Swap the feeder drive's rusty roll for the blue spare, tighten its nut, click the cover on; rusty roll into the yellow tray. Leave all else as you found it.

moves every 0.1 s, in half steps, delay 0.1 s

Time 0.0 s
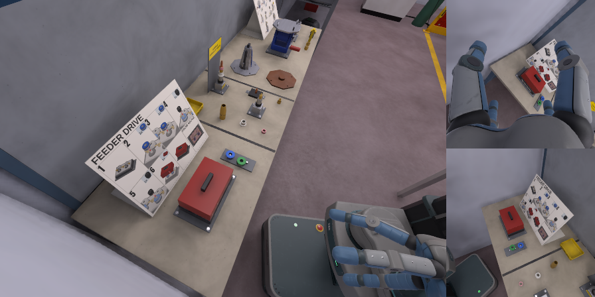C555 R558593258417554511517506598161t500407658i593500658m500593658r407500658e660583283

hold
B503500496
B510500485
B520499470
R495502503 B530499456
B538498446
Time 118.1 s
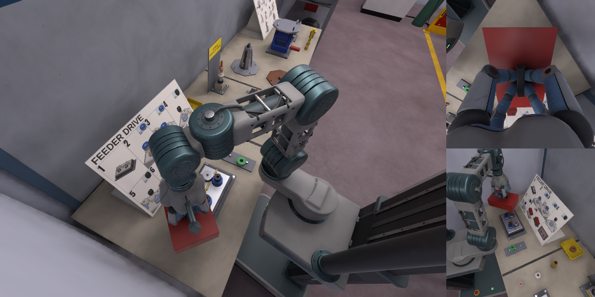C555 R485637301500600500411500546021t500480656i520500656m500520656r480500656e548567336

R521498545500538500500
R521498545500538500500
R522498543500536500500
R522498543501536498500
R522498543501536498500
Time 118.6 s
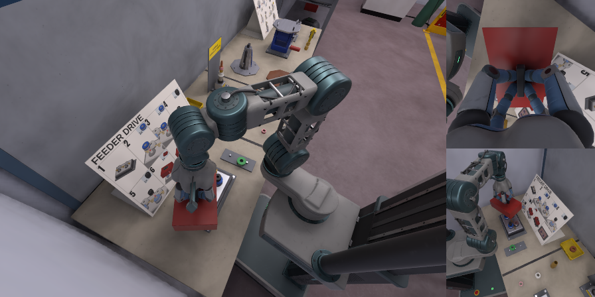C555 R490637313500600500431500573021t500480656i520500656m500520656r480500656e556566342

R521500545500538500500
R521504545500538500500
R522512543500536500500
R521532540500534500500
R517550537501530498500
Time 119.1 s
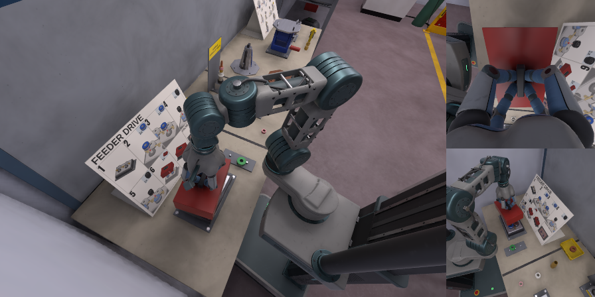C555 R495639323500600500456500590021t500480656i520500656m500520656r480500656e562566346

R510560522500518500500
R504558508
R502550501500500500500
R502538501
R500520500
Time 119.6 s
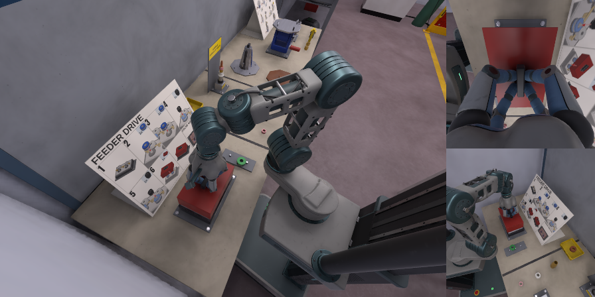C555 R497654327501600500467500594021t500480656i520500656m500520656r480500656e563566347

hold
Rt500524486i462500472m500462473
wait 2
R500500500
R500504500
R502508501
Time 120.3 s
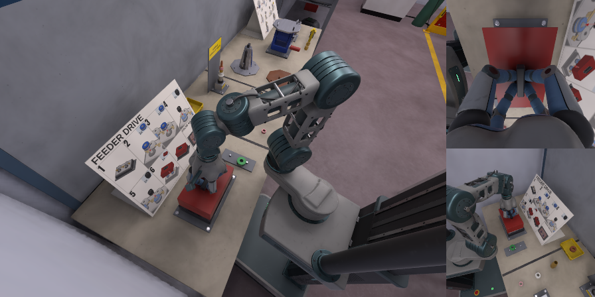C555 R497656327500600500467500594021t500480656i520500656m500520656r480500656e562566347

R502510501
R500510500
R500508500
R500508500
R502510501
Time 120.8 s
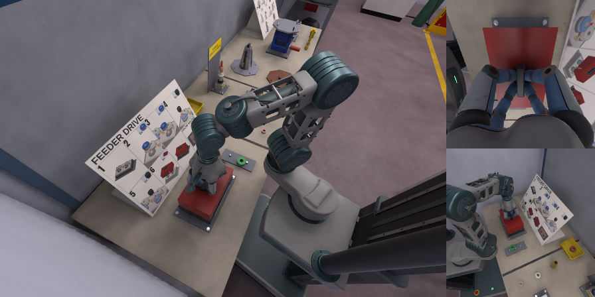C555 R497658327500600500467500594021t500480656i520500656m500520656r480500656e561566346

R500512500
R500516500
R500520500
R502524501t500525485i463500474m500461473
R500526500
R500530500
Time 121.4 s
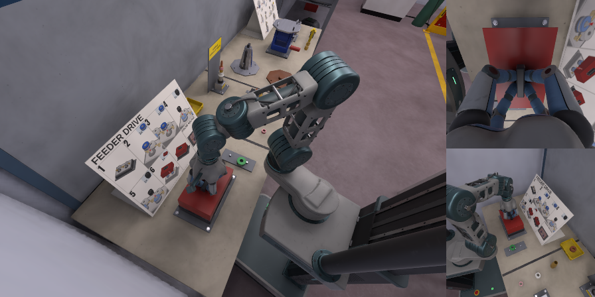C555 R497659327499600500467500594021t500480656i520500656m500520656r481500656e561566346

R500500500
hold
R500502500500500500500
hold
hold
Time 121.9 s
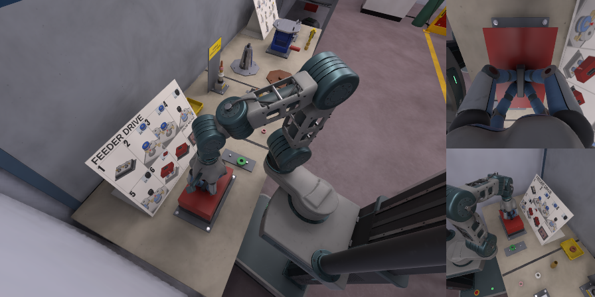C555 R497659327500600500467500594021t500480656i520500656m500520656r480500656e561566346

hold
R500498500
R500496500
R500494500
hold
hold
R500498500
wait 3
Rt500515492i476500486m500475485r524500486
Rt500503499i496500498m500495498r504500498
R500496500t500498500i502500500m500502500r498500500
Rt500497500i504500500m500504500r496500500
Rt500492500i508500500m500509500r492500500
Rt500477500i523500500m500523500r477500500
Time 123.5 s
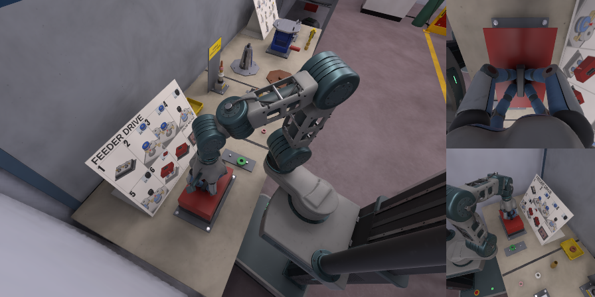C555 R497658327500600500466500594028t500477656i523500657m500523657r477500656e561566346

Rt500464500i535500500m500535500r464500500
Rt500469500i531500500m500531500r469500500
Rt500483500i519500500m500519500r481500500
Rt500495501
hold
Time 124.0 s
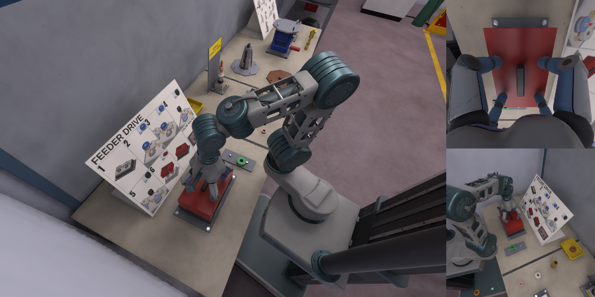C555 R497658327500600500467500594099t500440657i558500657m500558657r442500657e561566346

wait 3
R500490500
R500468500
R500444500499504502500
R502420501499508508500
R502410501500514515500
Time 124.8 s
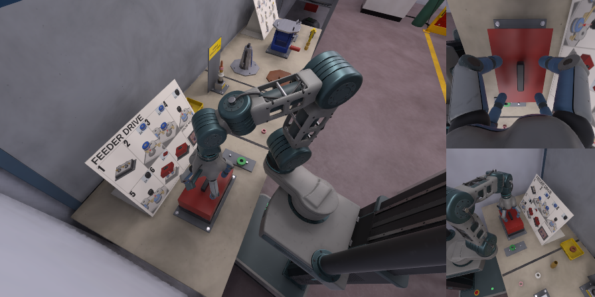C555 R497652327499600500467500595100t500440658i559500657m500559658r441500657e564566347

R504416499500520519500
R503430499501526523500
R501440498500526525500
R502450501499522523500
R502464501499518516500
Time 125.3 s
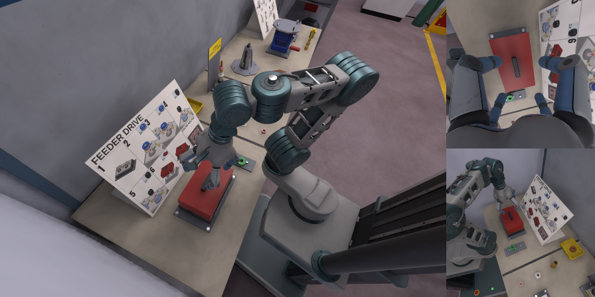C555 R497630327479598501488496599100t500440658i559500657m500559657r441500657e577569354

R500478500501512511500
R498490499
hold
R500500500500500500500
hold
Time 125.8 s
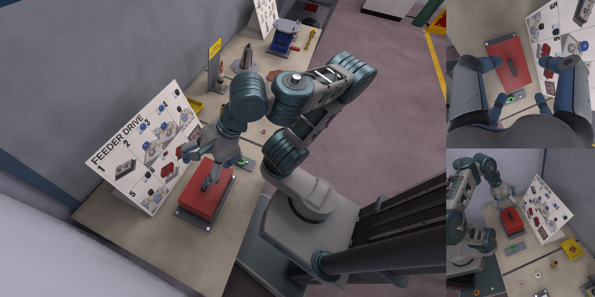C555 R497626327472596502495496600100t500440658i559500657m500559657r441500657e577570356

hold
hold
hold
hold
hold
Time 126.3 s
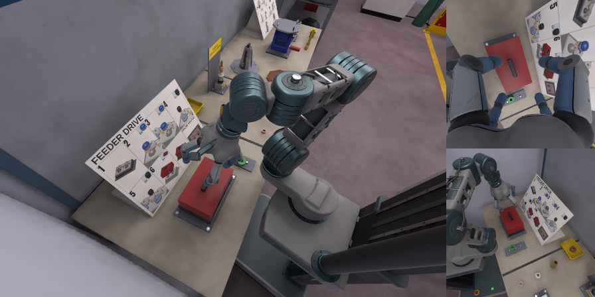C555 R497626327472596502495496600100t500440658i559500657m500559657r441500657e577570356

hold
hold
hold
hold
hold
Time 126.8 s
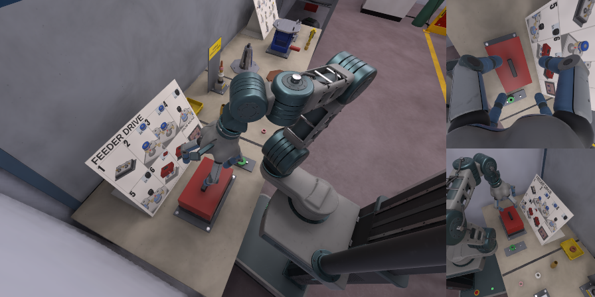C555 R497626327472596502495496600100t500440658i559500657m500559657r441500657e577570356

done
